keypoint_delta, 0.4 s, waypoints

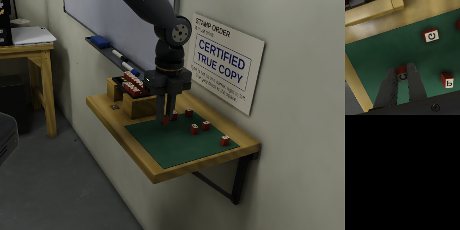R 19 429 808, 0 100 0, 85 0 53, 16. Base. Camera 1304, 4 47 88, 100 -9 0

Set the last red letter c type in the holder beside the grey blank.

R460443547513501508486501491 B500500500
